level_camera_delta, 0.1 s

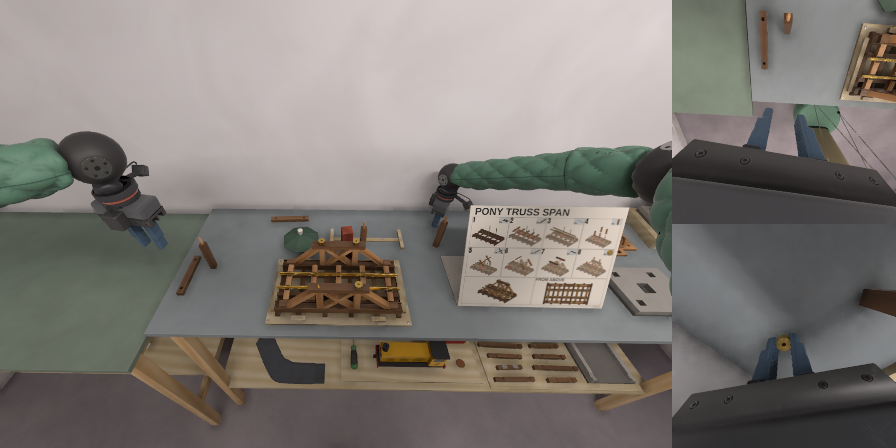R 391 703 754, 0 100 0, -52 0 -86, 18. L -411 438 404, 0 100 0, 98 0 -18, 32. Base. Head 1 43. Camera 1599, 0 69 73, 100 0 0

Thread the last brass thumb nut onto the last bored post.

R500498500500500500482 L500500500 B500500500 E499500
